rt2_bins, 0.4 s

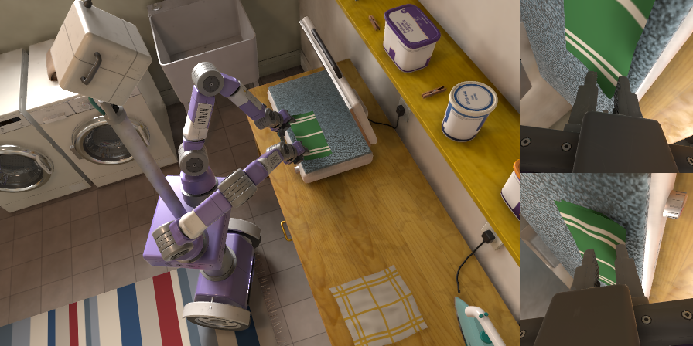R 444 303 142, 36 55 -76, -75 -32 -58, 22. L 376 470 139, 36 55 -75, -74 -32 -59, 22. Camera 555 -666 1529, -17 52 -84, 98 12 -13

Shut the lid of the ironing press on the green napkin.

0 125 99 138 128 128 128 196 138 136 174 128 125 127 125
